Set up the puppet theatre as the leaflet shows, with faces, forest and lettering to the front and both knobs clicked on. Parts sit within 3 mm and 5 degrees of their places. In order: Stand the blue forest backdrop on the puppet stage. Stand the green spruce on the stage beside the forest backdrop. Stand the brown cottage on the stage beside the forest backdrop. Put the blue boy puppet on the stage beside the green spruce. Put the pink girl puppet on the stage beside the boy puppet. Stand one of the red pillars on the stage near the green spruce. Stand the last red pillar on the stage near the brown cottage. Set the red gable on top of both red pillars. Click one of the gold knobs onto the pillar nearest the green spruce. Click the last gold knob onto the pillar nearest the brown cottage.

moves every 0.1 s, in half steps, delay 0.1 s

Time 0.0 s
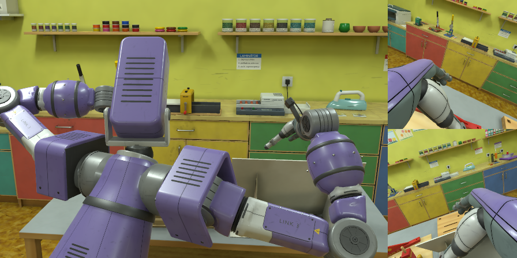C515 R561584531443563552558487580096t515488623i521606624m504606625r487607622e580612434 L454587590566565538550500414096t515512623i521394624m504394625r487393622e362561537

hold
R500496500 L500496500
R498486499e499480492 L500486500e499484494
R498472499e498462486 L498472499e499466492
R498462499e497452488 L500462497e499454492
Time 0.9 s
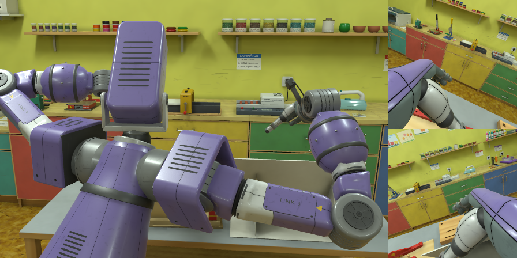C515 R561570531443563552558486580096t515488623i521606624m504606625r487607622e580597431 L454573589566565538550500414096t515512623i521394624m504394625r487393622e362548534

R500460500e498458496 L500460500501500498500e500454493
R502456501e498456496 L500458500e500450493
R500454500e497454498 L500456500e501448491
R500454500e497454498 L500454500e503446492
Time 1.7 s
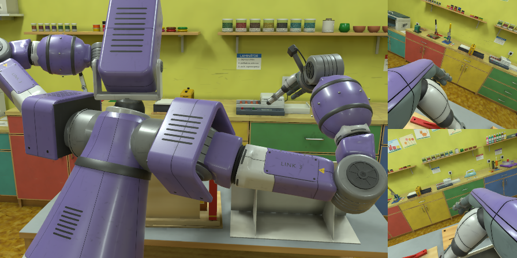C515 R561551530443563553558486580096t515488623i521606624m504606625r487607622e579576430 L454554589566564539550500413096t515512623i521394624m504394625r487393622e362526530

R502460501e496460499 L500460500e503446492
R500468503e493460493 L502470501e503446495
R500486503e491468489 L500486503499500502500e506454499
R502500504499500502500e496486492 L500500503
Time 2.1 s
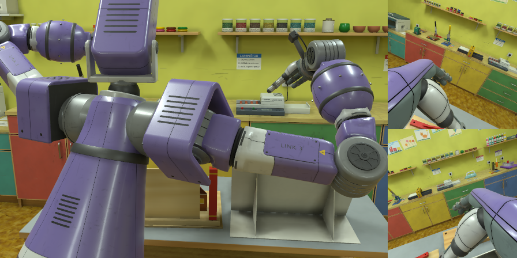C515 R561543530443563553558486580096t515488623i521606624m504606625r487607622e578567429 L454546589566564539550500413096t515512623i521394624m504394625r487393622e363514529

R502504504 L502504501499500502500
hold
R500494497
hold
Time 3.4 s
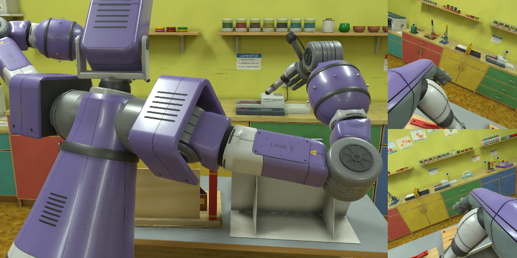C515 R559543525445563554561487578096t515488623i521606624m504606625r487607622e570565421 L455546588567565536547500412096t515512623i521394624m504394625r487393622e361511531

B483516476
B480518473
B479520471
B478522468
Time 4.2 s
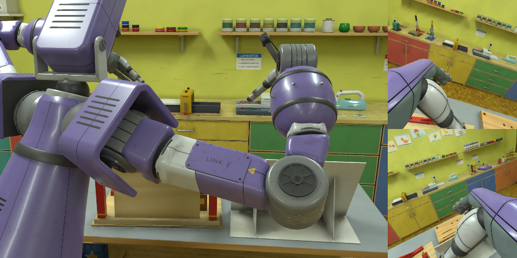C515 R545543499455563563574487565096t515488623i521606624m504606625r487607622e538565395 L453547579572566523530500405096t515512623i521394624m504394625r487393622e351511539

B470530457
B469532455
B467533453
B466534451
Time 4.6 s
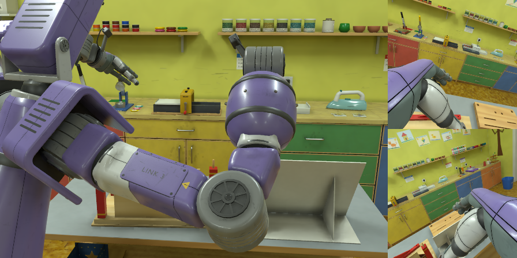C515 R532543481464563569582487555096t515488623i521606624m504606625r487607622e511565379 L451546573574565513517500402096t515512623i521394624m504394625r487393622e345511547

B465535450
L502500501 B464537447
B463538447
B462539446
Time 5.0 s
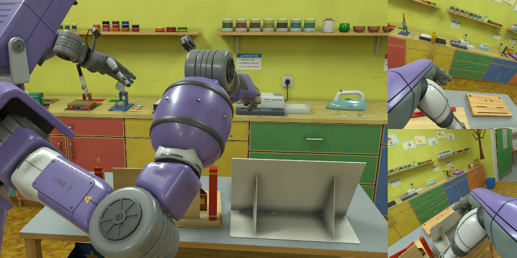C515 R513543462475563574590487542096t515488623i521606624m504606625r487607622e477565365 L448546566576566502502500400096t515512623i521394624m504394625r487393622e340511557

B462539445
B462539444
B461540443
B459542441
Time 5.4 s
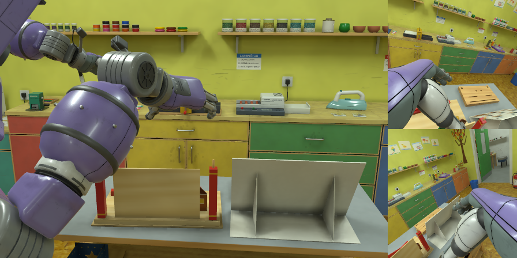C515 R490543446488563577596487526096t515488623i521606624m504606625r487607622e438565356 L443546559575565489485500401096t515512623i521394624m504394625r487393622e335511568

B459542441
B459542441
B459543440
B459542441
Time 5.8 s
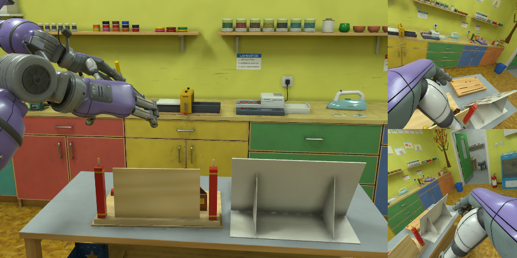C515 R462543433502563578599487508096t515488623i521606624m504606625r487607622e394565354 L437546553571565475467500406096t515512623i521394624m504394625r487393622e332511582

B459542440
B458543439
B459542441
B459542441
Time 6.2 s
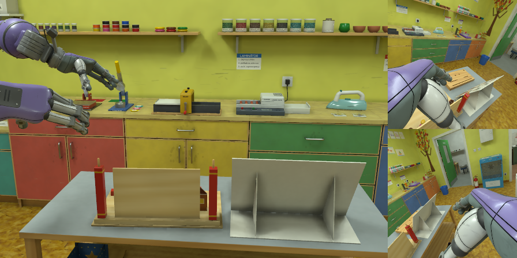C515 R432543425516563576599487490096t515488623i521606624m504606625r487607622e352565360 L430546547566565463450500413096t515512623i521394624m504394625r487393622e332511595

B460541442
B460541442
B461540444
B462540445
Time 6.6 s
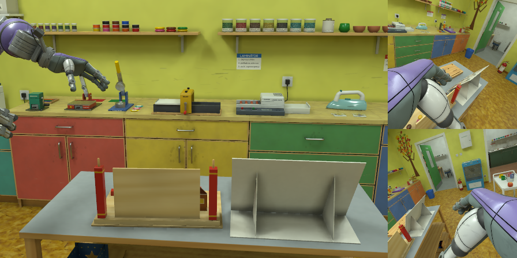C515 R402543423530563572595487472096t515488623i521606624m504606625r487607622e311565373 L422546544558565451436500423096t515512623i521394624m504394625r487393622e334511608

B463538446
B463538446
B464536448
B465536450
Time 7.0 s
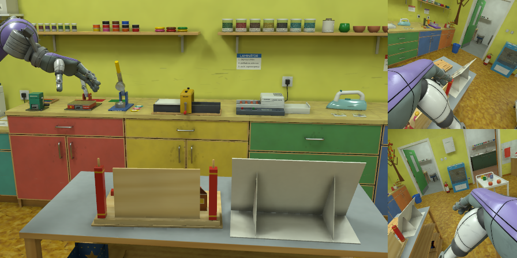C515 R375543426541563566589487457096t515488623i521606624m504606625r487607622e276565392 L414546542549565442424500435096t515512623i521394624m504394625r487393622e338511620

B466534452
B467533453
B469531455
B470530457
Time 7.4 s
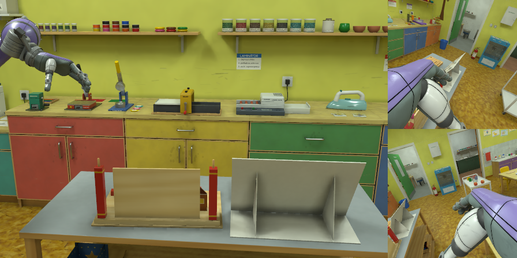C515 R353543432550563560583487445096t515488623i521606624m504606625r487607622e248565414 L407546541541565436416500446096t515512623i521394624m504394625r487393622e343511630

B471528459
B473527462
B475525464
B476523466
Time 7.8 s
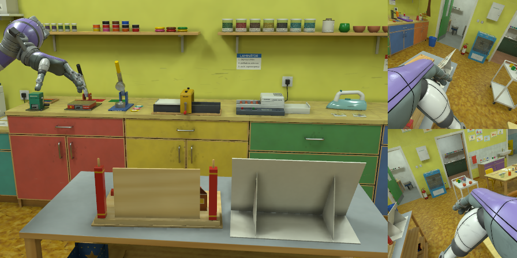C515 R331543441558563552574487434096t515488623i521606624m504606625r487607622e227565435 L400546541531565431409500459096t515512623i521394624m504394625r487393622e349511637

B477522468
B480520472
B482518474
B483516477
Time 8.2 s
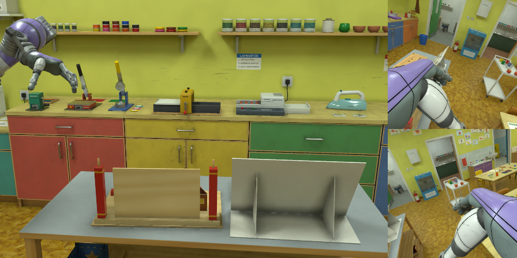C515 R316543449563563546567487427096t515488623i521606624m504606625r487607622e213565454 L395546542524565428405500468096t515512623i521394624m504394625r487393622e354511643

B485514479
B487512482
B489510485
B491509488
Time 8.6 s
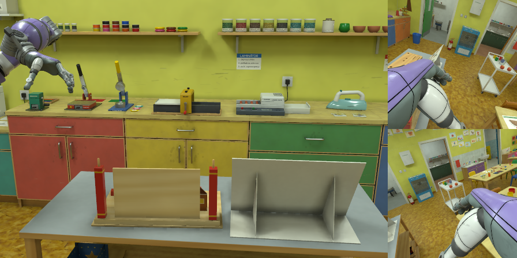C515 R307543455566563542562487423096t515488623i521606624m504606625r487607622e204565466 L392546543520565427403500474096t515512623i521394624m504394625r487393622e357511646

B494507491
B496504493
B497502496
hold
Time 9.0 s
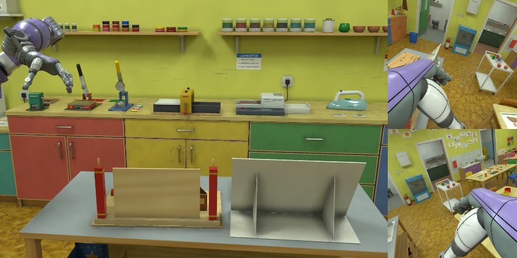C515 R304543458567563539560487421096t515488623i521606624m504606625r487607622e201565473 L391546543517565426403500477096t515512623i521394624m504394625r487393622e359511647

B499502500
B497504500
B495506500
B494508500
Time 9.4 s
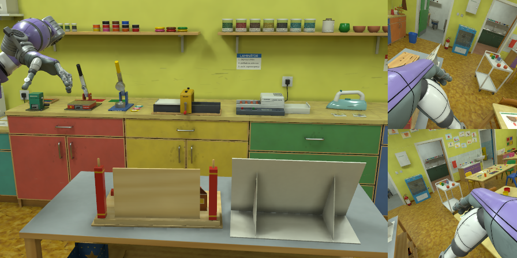C515 R303543458567563539559487421096t515488623i521606624m504606625r487607622e200565474 L391546543517565426403500478096t515512623i521394624m504394625r487393622e360511648

B493511499
B491513499
B489515499
B488516499
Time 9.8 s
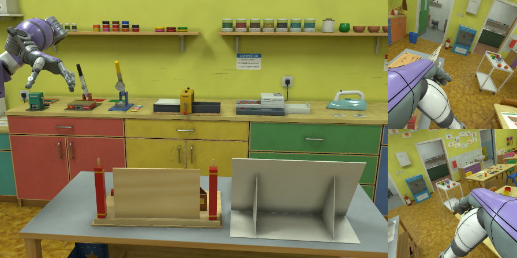C515 R304543464567563539559487421096t515488623i521606624m504606625r487607622e201565480 L392546549517565426403500478096t515512623i521394624m504394625r487393622e361511653

B487518499
B485520499
B484522498
B482524498
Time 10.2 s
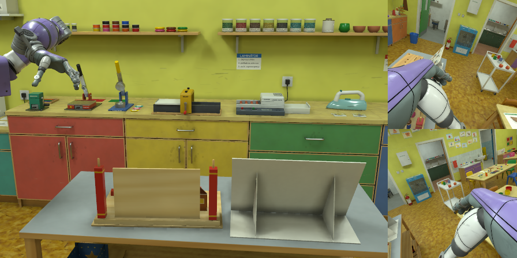C515 R305543474567563539559487420096t515488623i521606624m504606625r487607622e202565489 L393546558517565426402500478096t515512623i521394624m504394625r487393622e362511663

B481526498
B480528499
B479529498
B478530498
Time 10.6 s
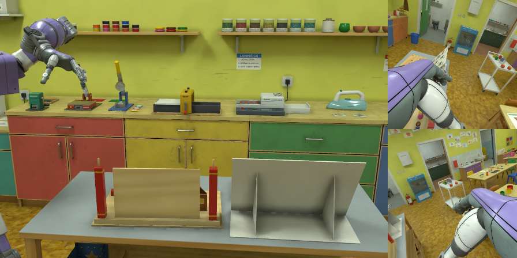C515 R307543487567563539559487420096t515488623i521606624m504606625r487607622e204565503 L395546571516565426402500479096t515512623i521394624m504394625r487393622e365511676

B477532498
B476533498
B475534498
B475535498
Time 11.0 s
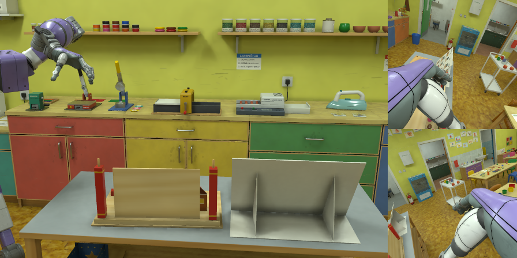C515 R309543504567563538558487420096t515488623i521606624m504606625r487607622e206565521 L398546587516565426402500479096t515512623i521394624m504394625r487393622e368511692

B474536498
B473537498
B472538497
B472539497
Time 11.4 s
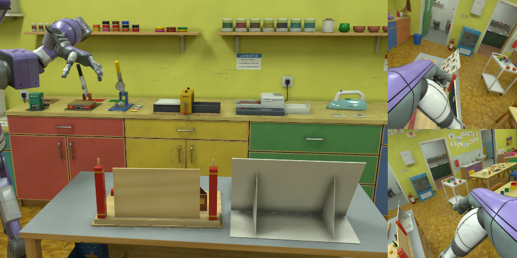C515 R311543521568563538558487419096t515488623i521606624m504606625r487607622e209565540 L401546603515565426402500480096t515512623i521394624m504394625r487393622e372511711

B472539498
B472539498
B471540497
B471540497
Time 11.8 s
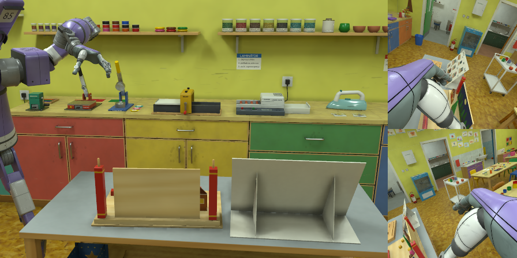C515 R314543541568563537557487419096t515488623i521606624m504606625r487607622e212565562 L404546624515565426402500480096t515512623i521394624m504394625r487393622e376511731

B471540498
B470541498
B471540497
B472539497
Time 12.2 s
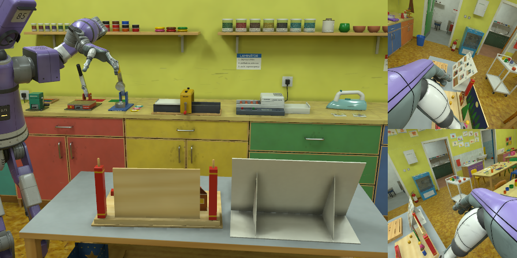C515 R317543562568563537556487418096t515488623i521606624m504606625r487607622e215565584 L408546644514565426402500481096t515512623i521394624m504394625r487393622e381511752

B471540497
B471539498
B472539498
B473538498
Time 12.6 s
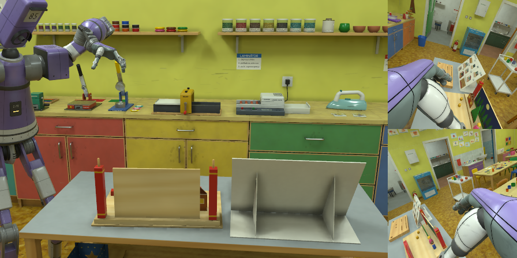C515 R320543586569563536556487418096t515488623i521606624m504606625r487607622e218565606 L412546666514565426402500482096t515512623i521394624m504394625r487393622e385511772

B473537497
B474535498
B475534498
B476533498
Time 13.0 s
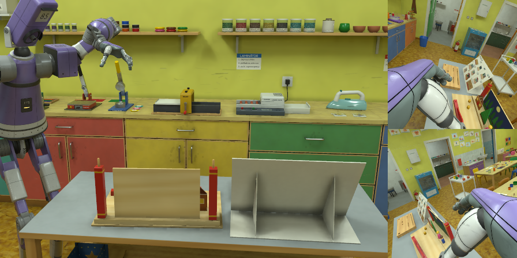C515 R324543606569563536555487418096t515488623i521606624m504606625r487607622e221565626 L416546686513565425401500483096t515512623i521394624m504394625r487393622e390511792

B477532498
B477532498
B478531498
B480528498
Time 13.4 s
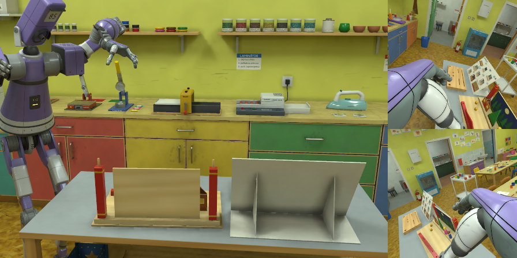C515 R326543623569563535555487417096t515488623i521606624m504606625r487607622e224565644 L419546702513565425401500483096t515512623i521394624m504394625r487393622e394511808

B481526498
B481525498
B483523499
B484522499
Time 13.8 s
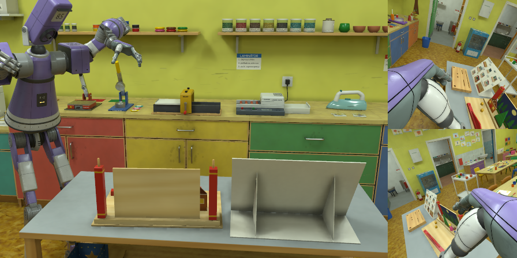C515 R328543635569563535554487417096t515488623i521606624m504606625r487607622e227565659 L422546714512565425401500484096t515512623i521394624m504394625r487393622e397511822

B486520499
B487518499
B489515499
B490513499
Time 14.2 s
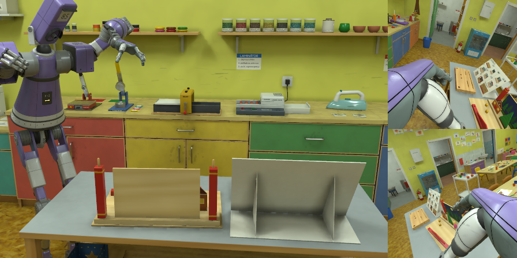C515 R331543648569563535554487417096t515488623i521606624m504606625r487607622e229565670 L424546726512565425401500484096t515512623i521394624m504394625r487393622e400511833

B491512499
B493510499
B495507500
B496505500
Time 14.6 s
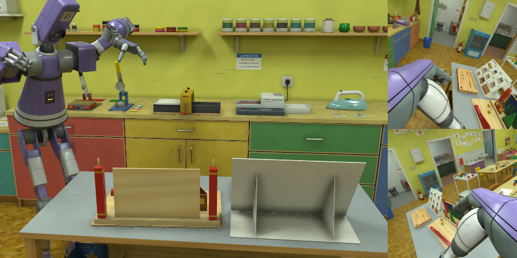C515 R332543654569563534554487417096t515488623i521606624m504606625r487607622e230565676 L425546733512565425401500485096t515512623i521394624m504394625r487393622e401511839

B498503500
hold
B502502499
B506505499
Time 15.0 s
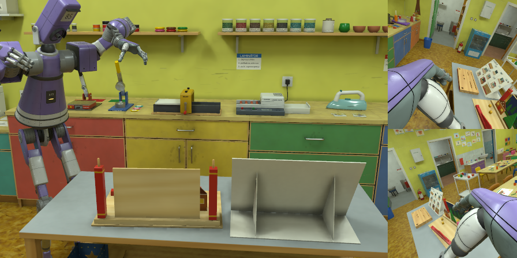C515 R332543656569563534554487417096t515488623i521606624m504606625r487607622e230565678 L426546734512565425401500485096t515512623i521394624m504394625r487393622e402511840

B511509498
B515513497
B518516497
B522519497
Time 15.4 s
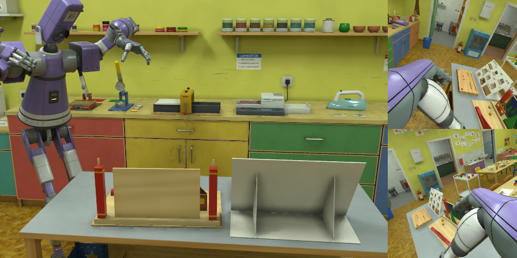C515 R335543655570563534553487416096t515488623i521606624m504606625r487607622e235565678 L429546733512565425401500485096t515512623i521394624m504394625r487393622e407511839

B525522496
B528524495
B532527494
B535530494
